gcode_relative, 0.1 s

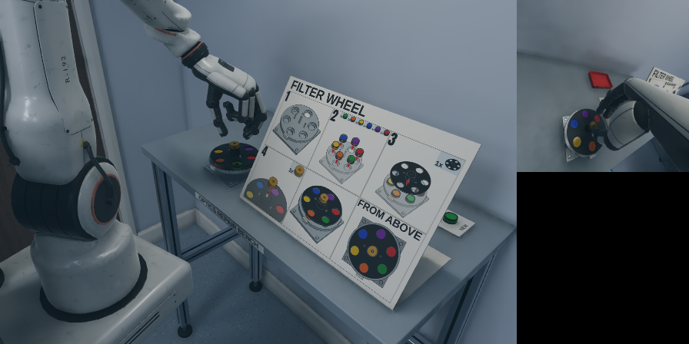R 528 44 980, 0 -1 -100, 53 -85 0, 37, tips 22 37 177, 33 95 178, 9 95 178, -14 57 94, -30 55 85. Base. Camera -191 -490 1408, 71 46 -53, 55 -84 0

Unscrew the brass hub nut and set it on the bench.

G91 G1 X-2.2 Y1.4 Z-4.6 A0.4 B0.3 C2.0 S36.9
